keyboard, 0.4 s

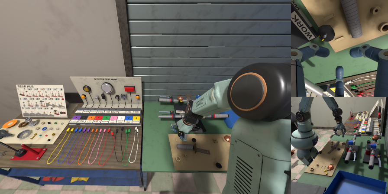R 237 631 361, -8 99 7, -82 -3 -57, 45, tips 0 -31 133, 26 16 133, -26 15 133. Base. Camera 740, 0 64 77, 100 0 0

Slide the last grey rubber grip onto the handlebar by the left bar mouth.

> d3 f10 s46 i1 q18 l1
